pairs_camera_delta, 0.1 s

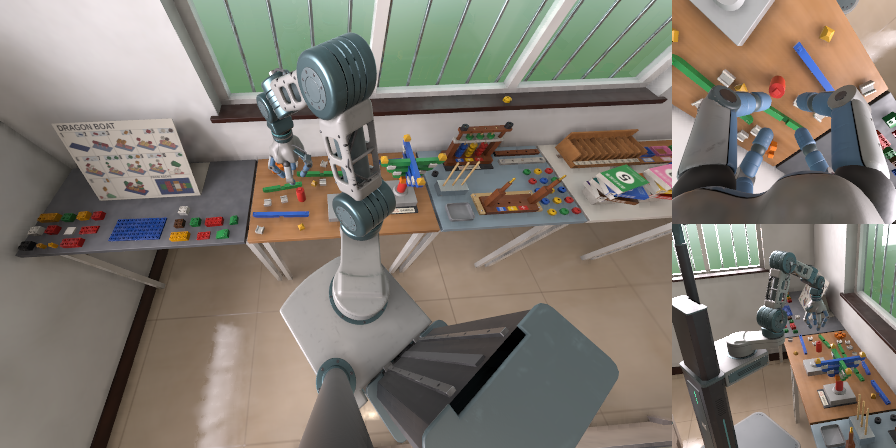R -156 -182 806, 1 49 87, -100 6 -3, 50, tips 0 -35 158, 34 0 157, 0 34 157, -34 0 157. Base. Head -36 61. Camera 1530, 0 -48 -88

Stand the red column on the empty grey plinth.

position x=+7 y=+12 z=+42 rotation rx=+0.6 ry=+1.6 rz=+3.1 grip=-1 index index_x=+0 index_y=+0 index_z=+0 middle middle_x=+0 middle_y=+0 middle_z=+0 ring ring_x=+0 ring_y=+0 ring_z=+0 | base forward=+0 left=+0 turn_left=+0.0
